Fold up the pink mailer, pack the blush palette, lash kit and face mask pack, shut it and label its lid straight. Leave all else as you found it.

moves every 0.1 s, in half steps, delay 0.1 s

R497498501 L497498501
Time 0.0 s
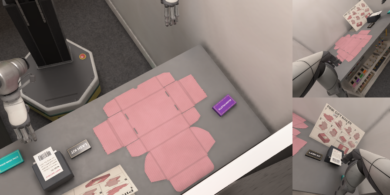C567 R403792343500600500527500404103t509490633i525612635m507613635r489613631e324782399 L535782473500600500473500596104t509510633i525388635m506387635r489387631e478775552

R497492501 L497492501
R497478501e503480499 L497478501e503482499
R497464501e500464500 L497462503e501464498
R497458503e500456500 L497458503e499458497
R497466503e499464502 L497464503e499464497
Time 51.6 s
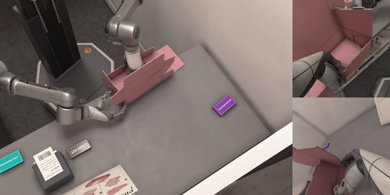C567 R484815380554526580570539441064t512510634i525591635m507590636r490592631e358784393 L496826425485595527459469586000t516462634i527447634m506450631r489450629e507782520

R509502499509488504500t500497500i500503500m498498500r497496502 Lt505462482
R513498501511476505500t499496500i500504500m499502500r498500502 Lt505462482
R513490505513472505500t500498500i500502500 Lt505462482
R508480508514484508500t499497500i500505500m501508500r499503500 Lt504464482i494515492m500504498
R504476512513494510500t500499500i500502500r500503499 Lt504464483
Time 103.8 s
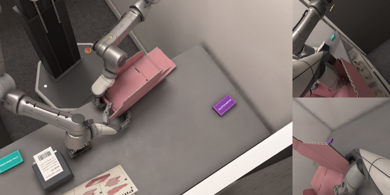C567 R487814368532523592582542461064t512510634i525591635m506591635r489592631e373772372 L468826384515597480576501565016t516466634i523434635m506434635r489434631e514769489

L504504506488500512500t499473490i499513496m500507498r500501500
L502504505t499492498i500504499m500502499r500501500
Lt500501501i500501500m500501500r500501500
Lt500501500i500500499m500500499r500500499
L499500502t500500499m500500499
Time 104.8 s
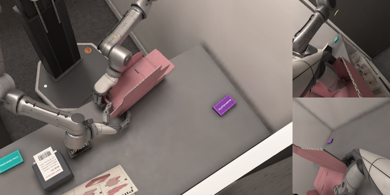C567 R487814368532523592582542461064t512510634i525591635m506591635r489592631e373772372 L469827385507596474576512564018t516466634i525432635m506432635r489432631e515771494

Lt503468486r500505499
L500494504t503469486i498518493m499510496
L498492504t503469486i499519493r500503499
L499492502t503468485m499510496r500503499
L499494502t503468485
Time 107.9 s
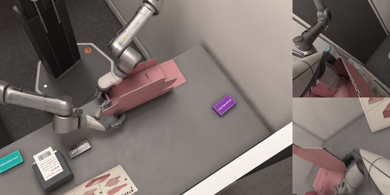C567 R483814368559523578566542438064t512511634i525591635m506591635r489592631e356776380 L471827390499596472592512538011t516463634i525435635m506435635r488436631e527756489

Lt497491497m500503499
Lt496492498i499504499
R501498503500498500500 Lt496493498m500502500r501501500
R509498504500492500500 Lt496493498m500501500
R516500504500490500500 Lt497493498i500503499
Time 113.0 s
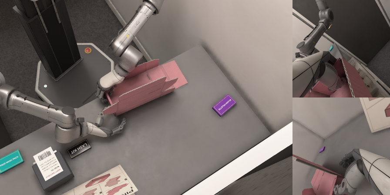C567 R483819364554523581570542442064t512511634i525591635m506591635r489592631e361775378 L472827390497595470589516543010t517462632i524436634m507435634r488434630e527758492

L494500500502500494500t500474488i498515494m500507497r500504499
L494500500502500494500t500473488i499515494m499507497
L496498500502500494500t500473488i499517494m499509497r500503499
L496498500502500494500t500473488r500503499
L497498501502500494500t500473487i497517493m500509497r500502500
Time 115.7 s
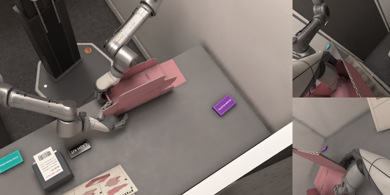C567 R485815368553523582570542443064t512511634i525591635m506591635r489592631e360775377 L470827389505597474590507543005t517460633i525439634m507439634r488439631e525758489

R499516502 Lt495492498
R497520503 L501504503t495492498
R497524503 Lt495492497m499502499
R494528504t501504501 L501504503t495492497m499503499
R494528504t501506501 Lt495492497r500501500
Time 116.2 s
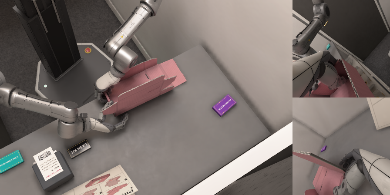C567 R486817368553522582570544443068t511507633i525591635m506591635r489592631e362775378 L470827389505596474590507543006t517460633i524439635m507438635r488438631e525758488

R491526505t501508501 L502504501t495492497m500503499
Rt502510501 Lt495492497
R491524507t502512501 Lt496492498
Rt502513501 Lt498496499i500502499m500501499r500501500
Rt502514501 L502502501t500500501i500499500m499500500r500500499
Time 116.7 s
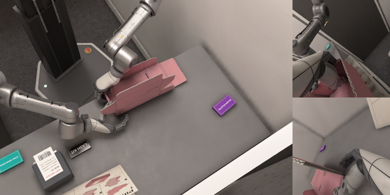C567 R486818368553522582569546443071t511504634i525591635m506591635r489592631e363775377 L470828389505596474590507543006t517460633i524439635m506438634r488438631e525758488

Rt502516500 L502500501t500501500m500499500r500499500
Rt503516500 L500498500i500499500m500499500
R491516505t503517500 L500496500t500501499i500499500m500499500r500498500
R491506505t503518500 Lt500502499i500498500m500498500r500498500
R491504505 Lt499505500i500495500m500494500r500494500
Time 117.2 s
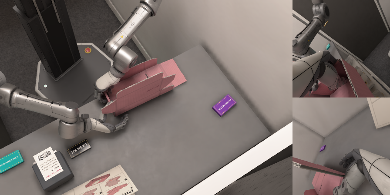C567 R486818368553522582569546443068t511507634i525591635m506591635r489592631e363775377 L470827389505596474590507543009t517462634i524437635m506437634r488437631e525758488

R493504501t503516499 Lt498509501i500491501m500490501r500490500
R496506500 Lt498509501i501491501m500491501r500490500
hold
Li501497500m500497500
hold
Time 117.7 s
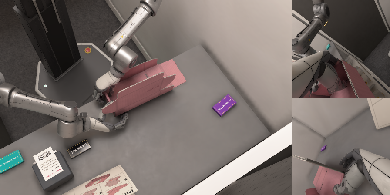C567 R486817369553522582569544443062t512512634i525591635m506591635r489592631e362775377 L470827389505596474590507543029t515472634i525427636m506426635r488425631e525758488

Rt502512499 L499484502498500504500t500501500
Rt502511499 L497456503496498509500
Rt502511500 L502434501501498507500
L509422495514498504500
Rt502511500 L514430493522498500500
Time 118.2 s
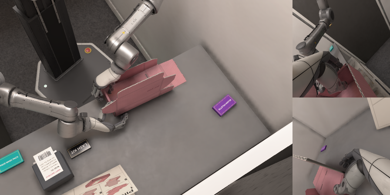C567 R486817369553522582570543443063t512512634i525591635m506591635r489592631e362775378 L470819389501596474589511544032t515473634i525426636m506425635r488425631e528755489

L516454498524498499500
Rt502510499 L520478504524498499500
L525492508522500500500
L522504509515500500500
L513514505
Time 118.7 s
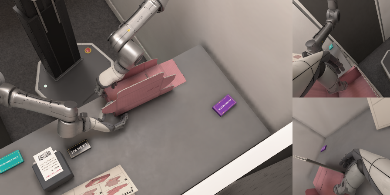C567 R486817369553522582570544443063t512511634i525591635m506591635r489592631e362775378 L475808390502600494588502547032t515473634i525426636m506425635r488425631e532743481

Rt502510500 L504520502
R496508500 L499520502
L499520502
L501526503i500498500
Rt501508500 L503530503
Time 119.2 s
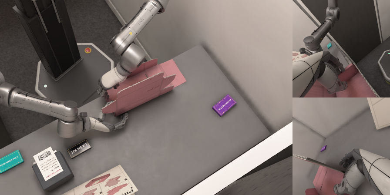C567 R485817369553522582570543443062t512513634i525591635m506591635r489592631e362775378 L476811391501600496588501547031t515473634i525428635m506425635r488425631e531744481

L505532504i500495502
Rt501506500 L507532505i500494503
Li500493503m501497502
L507528505i500491504
Rt501505499 L507522505m501496502
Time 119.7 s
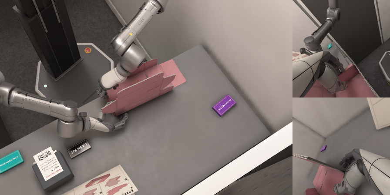C567 R485817369553522582570543443062t512513634i525591635m506591635r489592631e362775378 L476812390499600496588503547029t515473634i525430633m506427634r488425631e531745481

L507516505i500490504m501496502
L505510504i500490503
Rt501506500 L503508503i500490502
Lm499501499
L499510502m499502499
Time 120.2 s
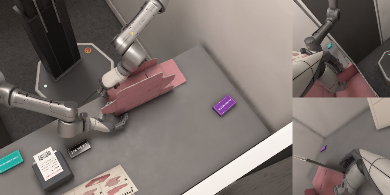C567 R486817369553522582570543443064t512511633i525591635m506591635r489592631e362775378 L477811391500600497588502547033t515473634i525425636m507423636r488425631e532744481

hold
hold
R497496501 L499500502
R497480501 L499486502
R482474490 L491466516t499504500i501492500m500497500r500497500
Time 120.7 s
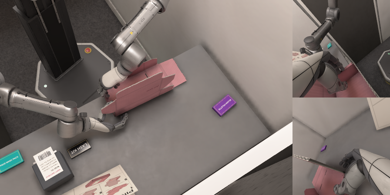C567 R485816369553523582570543443061t513514634i525591635m506591635r489592631e361775377 L477811391501600497588501547035t515473634i525420637m506425635r488425631e532744481

R455478479t500498500 L476448542t499507500i500497498m500493500r500493500
R436484471t499495500 L477456545t498510500i500497498m500490500r500490500
R433486468t499494500 L487480525t498511500i500495499m500489500r500489500
R436490462 Lt498511500i500492500m500489500r500489500
R439494459 Lt498511500i500490500m500489500r500489500
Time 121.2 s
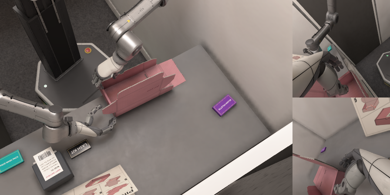C567 R472811361553523581570542442063t512512634i525591635m506591635r489592631e351771376 L473802398502600497588500547056t513485634i525413635m506413635r488413631e536741485

R456494471 L502500501t498511500i500490500m500489500r500489500
R479496489 Lt498511500i500489500m500489500r500489500
Lt498511500i500489500m500489500r500489500
Lt498511499i500490500m500490500r500490500
Lt499509499m500490500r500490500
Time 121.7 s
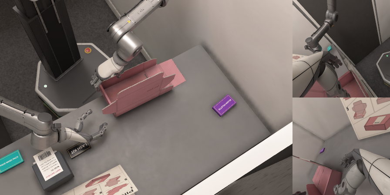C567 R464811356553523582570542443064t512511634i525591635m506591635r489592631e345768375 L473802397502600497588500547091t510503634i525395636m506395636r488395631e536741486

R501498503 Lt499506499i500495500
Li500496500
L498498504
hold
hold
